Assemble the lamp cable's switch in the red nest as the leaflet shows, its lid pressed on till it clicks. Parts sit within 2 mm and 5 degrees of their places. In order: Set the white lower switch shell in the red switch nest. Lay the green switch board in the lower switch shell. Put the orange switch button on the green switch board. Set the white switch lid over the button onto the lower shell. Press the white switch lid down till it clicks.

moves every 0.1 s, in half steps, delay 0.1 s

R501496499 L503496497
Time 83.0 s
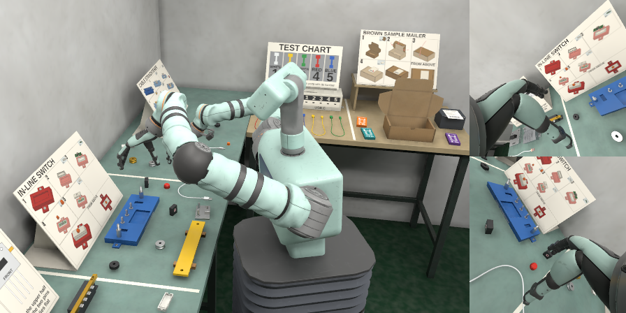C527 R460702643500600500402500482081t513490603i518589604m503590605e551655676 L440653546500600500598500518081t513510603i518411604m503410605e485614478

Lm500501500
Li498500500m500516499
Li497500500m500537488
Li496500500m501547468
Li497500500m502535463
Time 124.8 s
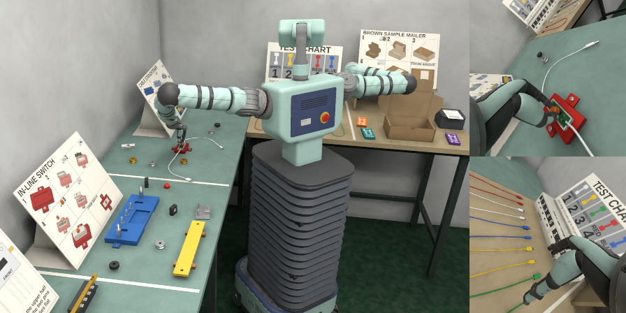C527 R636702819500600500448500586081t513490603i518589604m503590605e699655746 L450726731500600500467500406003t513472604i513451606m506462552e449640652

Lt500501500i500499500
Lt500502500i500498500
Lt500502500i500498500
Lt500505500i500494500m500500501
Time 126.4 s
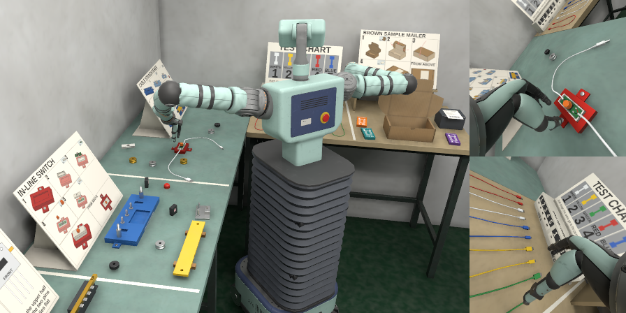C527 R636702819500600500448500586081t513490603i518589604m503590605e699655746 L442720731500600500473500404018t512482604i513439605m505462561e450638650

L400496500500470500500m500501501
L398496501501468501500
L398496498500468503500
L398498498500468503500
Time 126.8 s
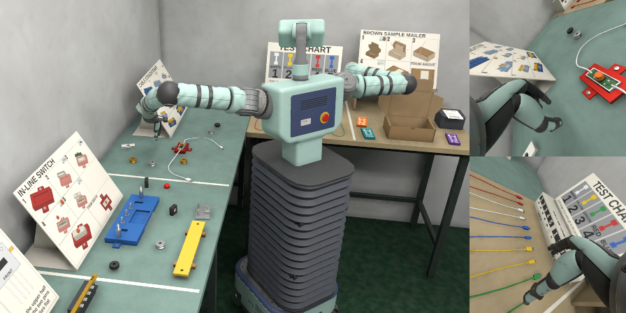C527 R636702819500600500448500586081t513490603i518589604m503590605e699655746 L420719732501600500495500400020t512483604i513438605m505463562e448640654

L400502500500470503500
L400504500500472503500
Re500502500 L414510500500476503500e488546537
L432518499500482503500e491550531
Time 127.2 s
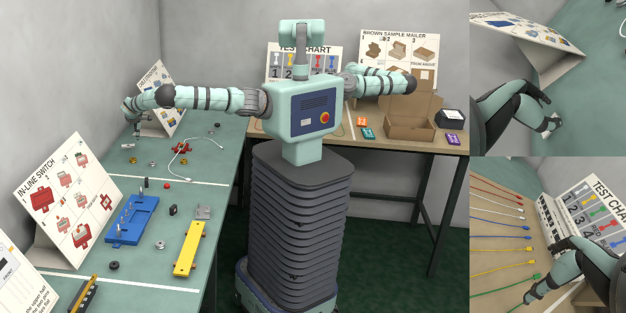C527 R636702819500600500448500586081t513490603i518589604m503590605e699655746 L398720732500600500517500401020t512483604i513438605m505463562e446645662

L460524496500488500500e495544521
L484526498e498534513
L497518500500498503500e500522503
L500506500
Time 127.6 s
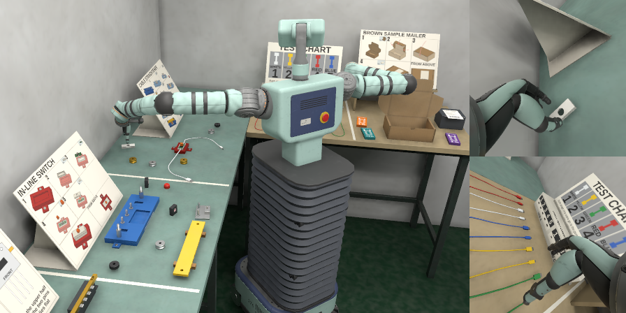C527 R636702819500600500448500586081t513490603i518589604m503590605e699655746 L388725732501600500526500403020t512483604i513438605m505463562e444655667

L501500499
hold
hold
L501508501
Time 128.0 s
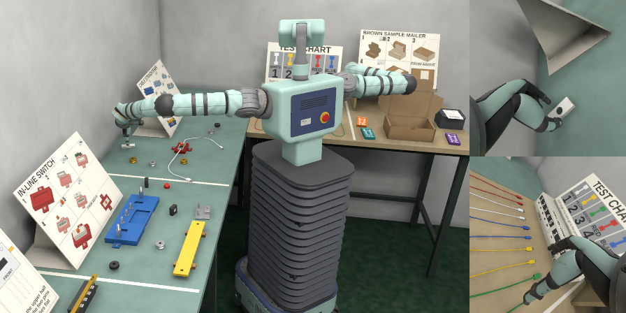C527 R636702819500600500448500586081t513490603i518589604m503590605e699655746 L387726732500600500526500403020t512483604i513438605m505463562e444656667

L503518506
L501522504
L501520501e501526504
L501512499e500524500
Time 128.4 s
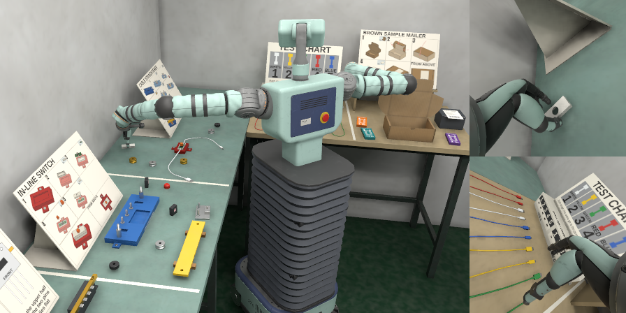C527 R636702819500600500448500586081t513490603i518589604m503590605e699655746 L387730733500600500526500403020t512483604i513438605m505463562e444659668

L503506497
L501502499
hold
hold
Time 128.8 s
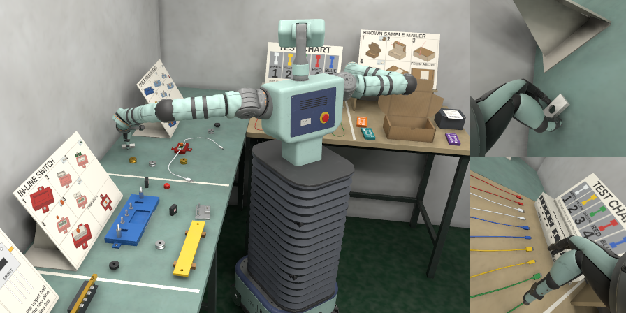C527 R636702819500600500448500586081t513490603i518589604m503590605e699655746 L387732733500600500526500403020t512483604i513438605m505463562e444662668

Lt500497500i500503500
Lt500495500i500505500
Lt500495500
Lt500496500i500505500
Lt500496500i500505500
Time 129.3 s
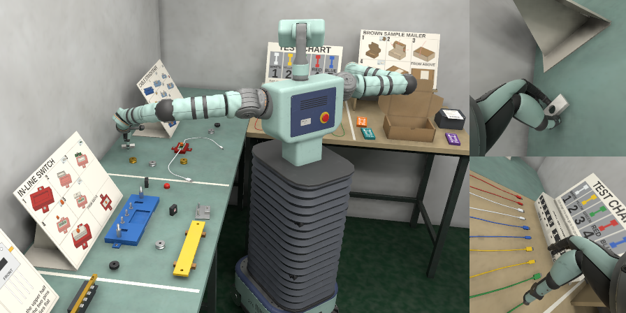C527 R636702819500600500448500586081t513490603i518589604m503590605e699655746 L387732733500600500526500403013t513479604i513442605m505464562e444662668

L501496499t500496500i500505500
Lt500497499i500503499
Lt501493498i501507498m500500498
Lt501489497i502510497m500500497
Lt501490497
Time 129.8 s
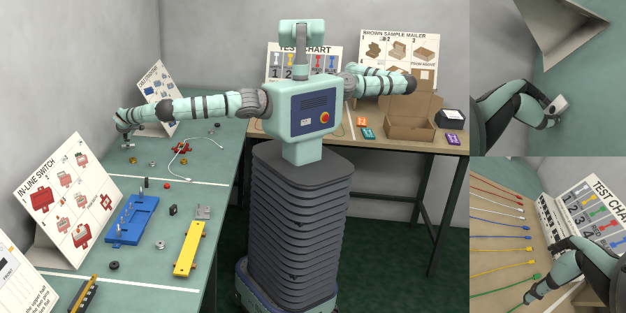C527 R636702819500600500448500586081t513490603i518589604m503590605e699655746 L387732733500600500526500403011t513477604i513444605m505463562e444662668

Lt501489497i501511497m500500497
hold
Lm500500497
L501494499
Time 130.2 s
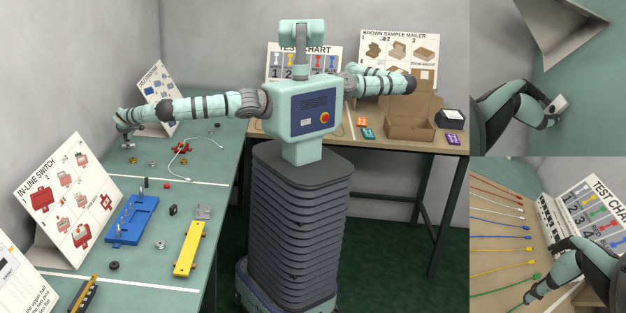C527 R636702819500600500448500586081t513490603i518589604m503590605e699655746 L387732733500600500526500403010t513476604i513445605m505463558e444662668

L501476499500498500500
L504456499500494500500m500500498
L518446499500484500500
L535446496500474500500
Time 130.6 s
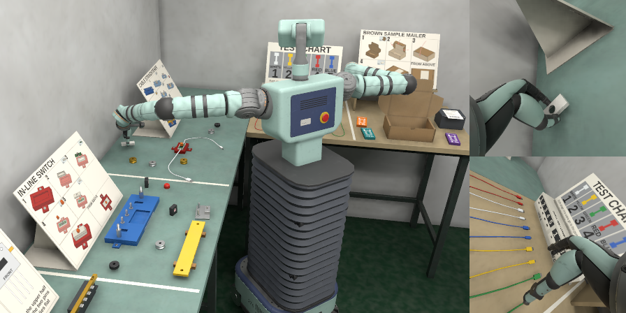C527 R636702819500600500448500586081t513490603i518589604m503590605e699655746 L388728733500600500528500404010t513476604i512445605m505463556e444658666

L551456495500468500500m500499498
L562470495500466500500
L567482497500466497500
L567488497500466497500
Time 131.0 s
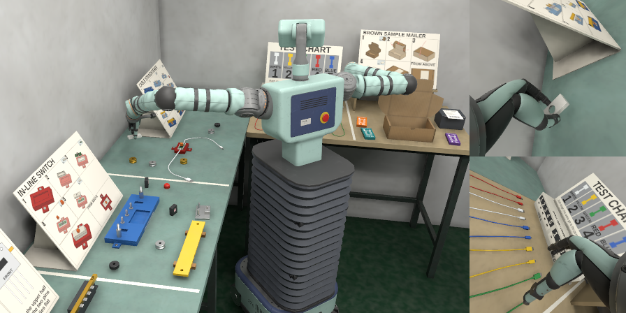C527 R636702819500600500448500586081t513490603i518589604m503590605e699655746 L398719732499600499549500413010t513476604i512445605m505463553e447644658

L564494497501466499500
L561496497500466500500
L561496497500464500500
L559496498501464499500
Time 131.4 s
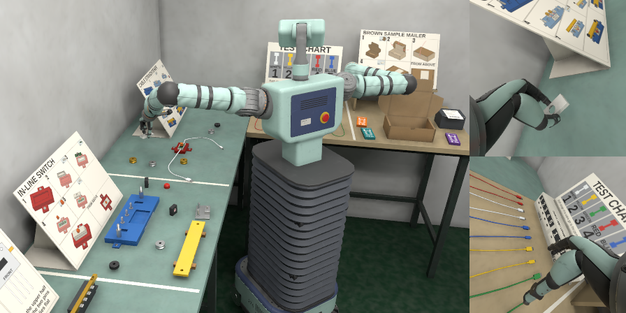C527 R636702819500600500448500586081t513490603i518589604m503590605e699655746 L412718732500600499569500428010t513476604i512445605m505462553e449639653

L559498498501464499500
L561498497500464500500
L562498495500466500500
L565498495500466500500
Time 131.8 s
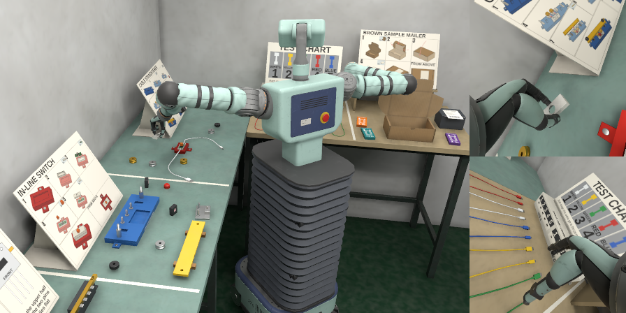C527 R636702819500600500448500586081t513490603i518589604m503590605e699655746 L425718731499600500586500449010t513476604i512445605m505462553e449639653

L568500496499464499500
L569502497500464497500
L567506497500468500500
L562510495500472500500
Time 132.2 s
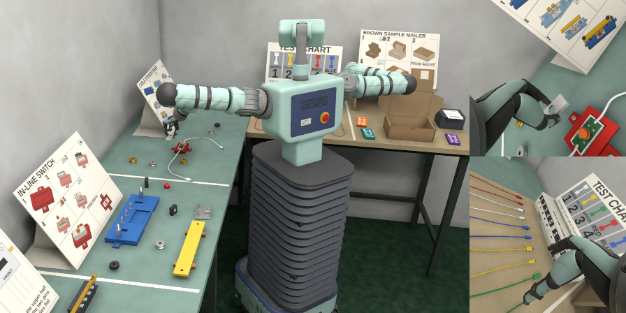C527 R636702819500600500448500586081t513490603i518589604m503590605e699655746 L440718731500600500596500474010t513476604i512445605m505462553e447642659

L544516497500482500500e491518539
L523520498500492500500e494510525
L507514499
L500506497
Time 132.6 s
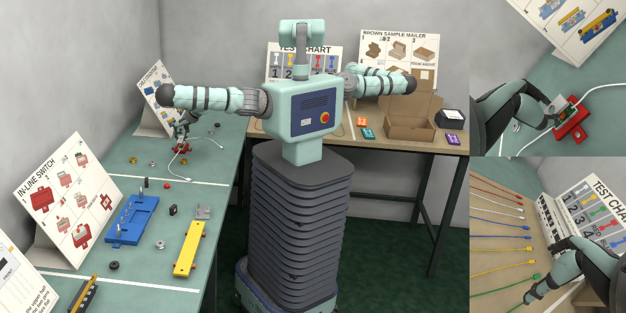C527 R636702819500600500448500586081t513490603i518589604m503590605e699655746 L449722731499600500599501487010t513476604i512445605m505462553e445646666

Lt500490498
hold
L501498499
hold
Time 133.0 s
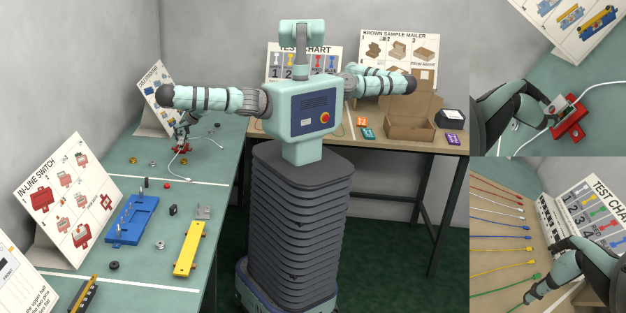C527 R636702819500600500448500586081t513490603i518589604m503590605e699655746 L449723731500600500599500487010t512477604i512445605m505462553e445647667

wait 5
L500498497
L500500497500498500500
L500506497
L500510497
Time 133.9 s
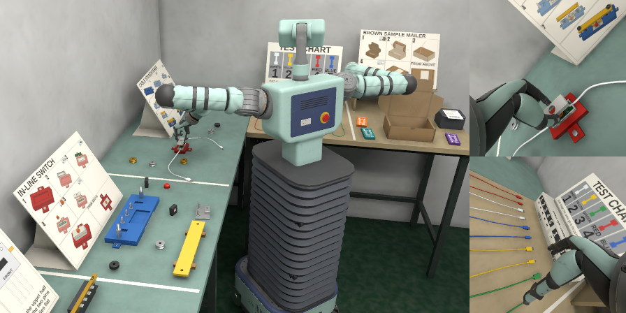C527 R636702819500600500448500586081t513490603i518589604m503590605e699655746 L450724730500600500599500488010t512477605i513445605m505462553e445647667

L500514497
L501514499
L501510499
L500506497t500492498i501508498
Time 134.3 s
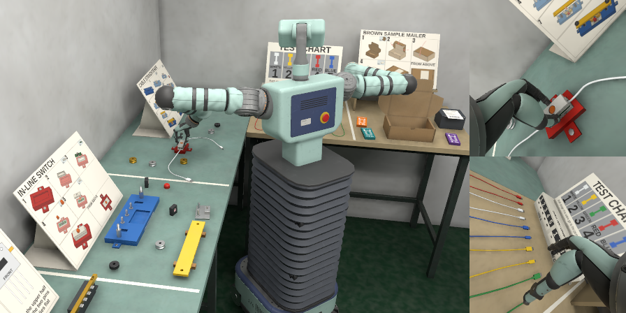C527 R636702819500600500448500586081t513490603i518589604m503590605e699655746 L450727730500600500599500488010t512477605i512445605m505462553e444649668

L500502497t500497499i500503499
Lt500501500i500499500
Lt500501500i500499500
Lt500502500i500498500
Lt500502500i500498500
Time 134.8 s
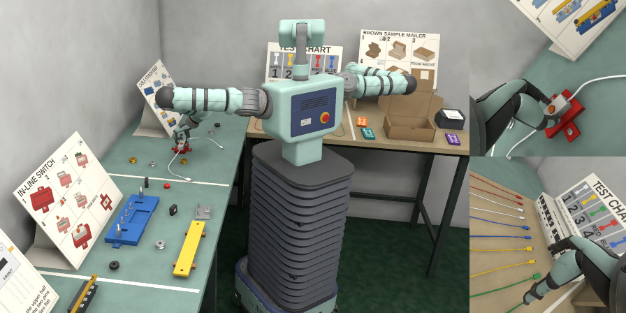C527 R636702819500600500448500586081t513490603i518589604m503590605e699655746 L450728730500600500599500488013t512478605i512443605m505462553e444649668

Lt500504500i500496500
Li500497500m500501503
Lm500501506
Lm500501506
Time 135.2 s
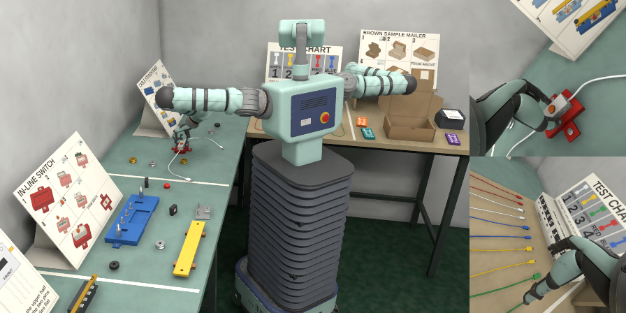C527 R636702819500600500448500586081t513490603i518589604m503590605e699655746 L450728730500600500599500488018t512482605i512440605m505463554e444649668

Lm500500505
Lm500500502
Lm500500502
Lm500500502
hold
L500496500500502500500
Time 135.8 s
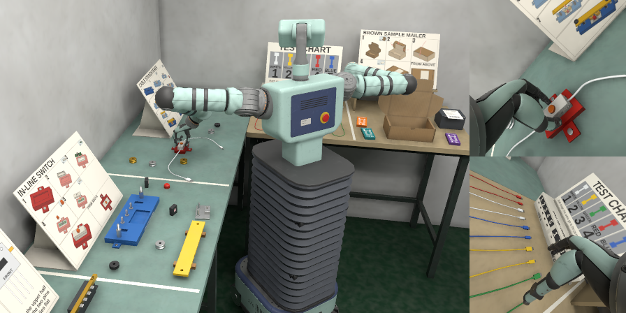C527 R636702819500600500448500586081t513490603i518589604m503590605e699655746 L450728730500600500599500488018t512482605i512439605m505464561e444649668

L500488500500514500500
L501480499500526500500
L500480497500532500500
L501486499500540500500
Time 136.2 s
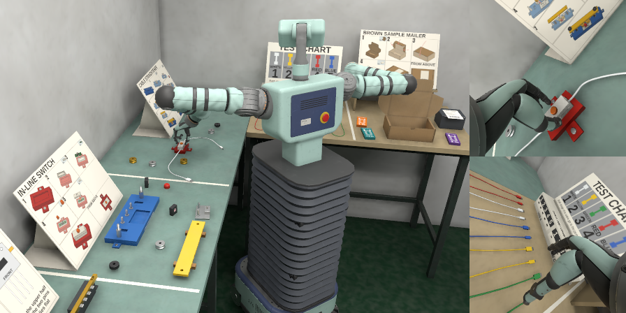C527 R636702819500600500448500586081t513490603i518589604m503590605e699655746 L450725731500600500597500475018t512482605i512439605m505464562e445648665

L500492500501566499500
L501496499501592499500
L500498497500602500500
L501498496500602500500
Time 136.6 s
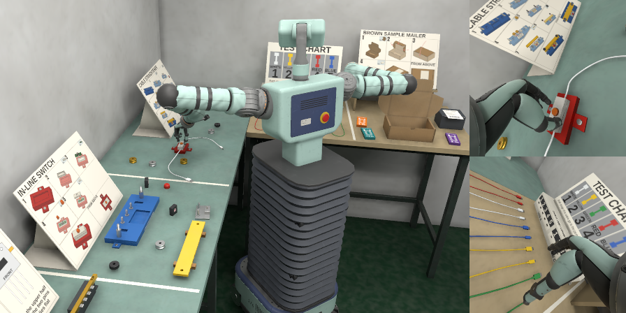C527 R636702819500600500448500586081t513490603i518589604m503590605e699655746 L450724731500600500576500435018t512482605i512439605m505464562e448642654

L500498497501584499500
L499496499501564499500
L499496499501554499500
L500498500500552500500
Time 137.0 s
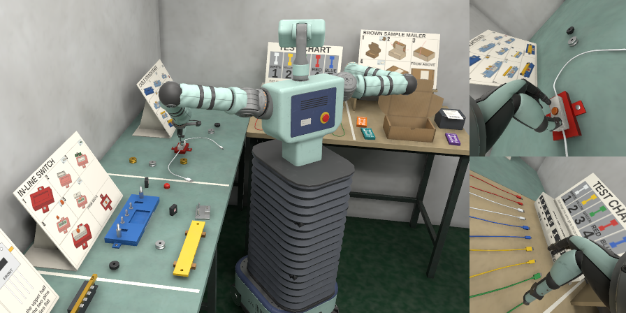C527 R636702819500600500448500586081t513490603i518589604m503590605e699655746 L450725730500600499518499402018t512482605i512439605m505464562e451638648

L500500500500544500500
L501502499500534500500
L501506499501520501500
L501510499
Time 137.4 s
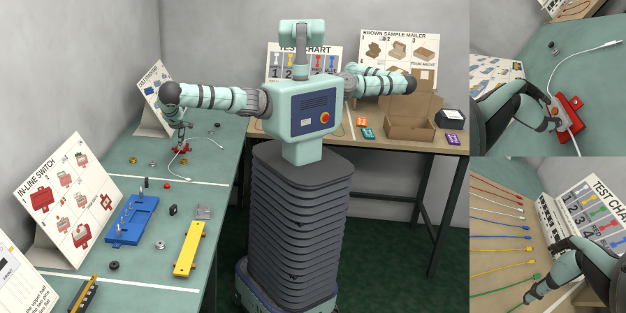C527 R636702819500600500448500586081t513490603i518589604m503590605e699655746 L450725731500600500489500401018t512482605i512439605m505464562e451638649

L501514496t500499500
L501518496499500499500
L500524497t501499500
L499526496i501500501
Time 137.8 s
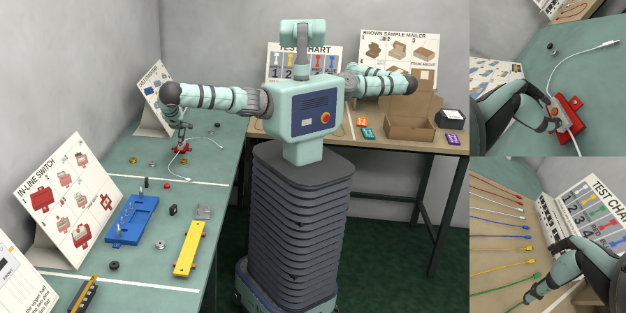C527 R637702819500600500448500586081t513490603i518589604m503590605e699655746 L450725731499600501488501401019t512483604i512440605m505464562e450638650

L499526496
Lt501497500i501502500
Lt501492499i501507499m500500498
Lm500500497
hold
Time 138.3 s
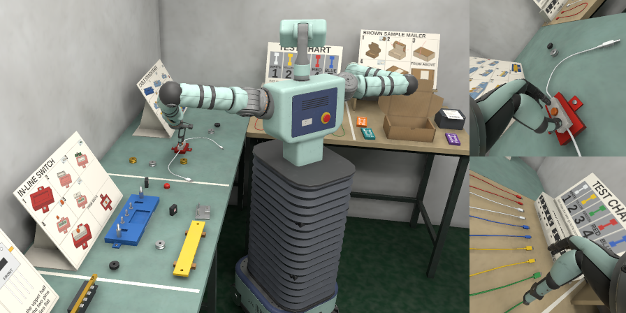C527 R637702819500600500448500586081t513490603i518589604m503590605e699655746 L450725731499600501488501401019t512483604i512440605m505464561e450639650

Lm500500497
L499524496
L499514496m500500497
L499498496
L499478496t501500500i501500500m500500501
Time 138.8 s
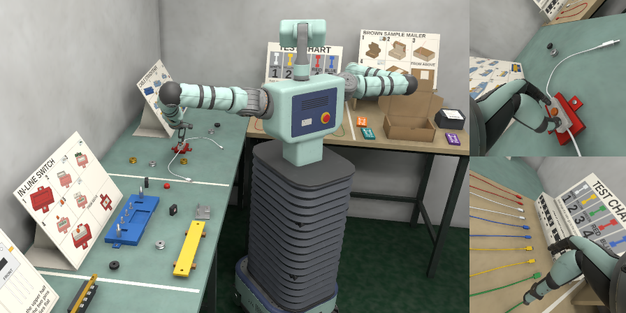C527 R637702819500600500448500586081t513490603i518589604m503590605e699655746 L450725731500600500488500401014t512480604i512442605m506464556e450639650

L504454496t500514501i500486501
L520432492t500522501i500478501m500500506
L537422486t500518500i500482500
L555430483
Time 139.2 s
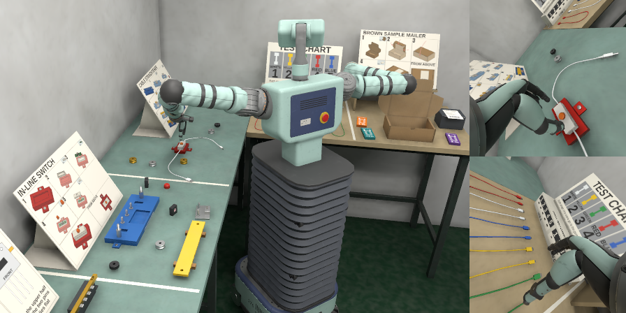C527 R636702819500600500448500586081t513490603i518589604m503590605e699655746 L452715730500600500488500401035t512493605i513428606m506464560e453635646

L567446480
L558464483t500502500
L543478487
L523488492
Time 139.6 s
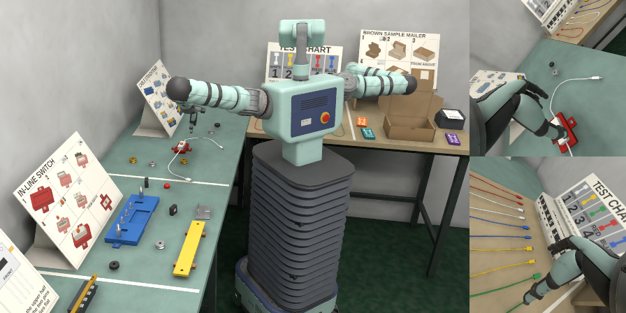C527 R636702819500600500448500586081t513490603i518589604m503590605e699655746 L464704726499600500488500401044t513500604i513422605m506464562e459629638

L509496497
hold
hold
hold
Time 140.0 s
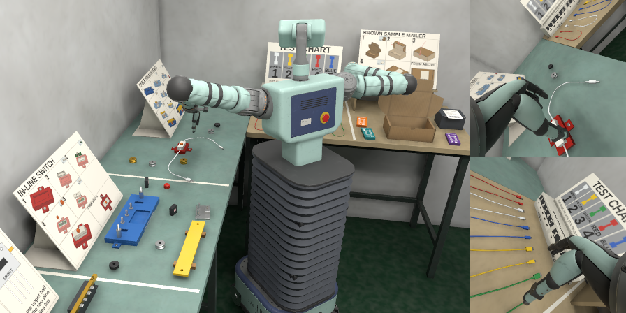C527 R636702819500600500448500586081t513490603i518589604m503590605e699655746 L466704726500600500488500401045t512500604i513422605m506464562e460629637

hold
hold
hold
hold
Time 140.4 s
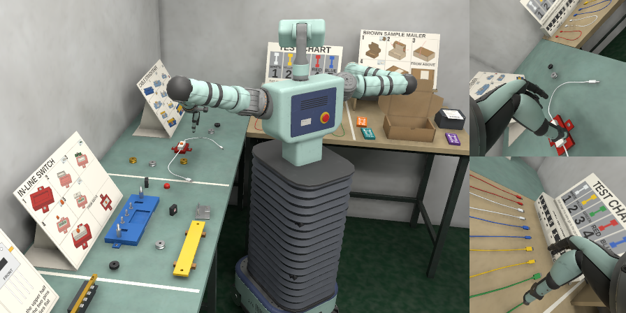C527 R636702819500600500448500586081t513490603i518589604m503590605e699655746 L466704726500600500488500401045t512500604i513422605m506464562e460629637

hold
hold
hold
hold
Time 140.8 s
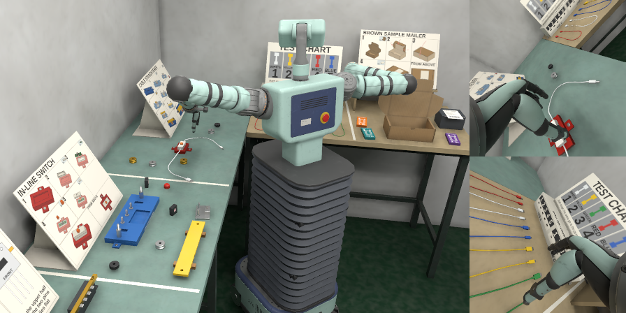C527 R636702819500600500448500586081t513490603i518589604m503590605e699655746 L466704726500600500488500401045t512500604i513422605m506464562e460629637

done
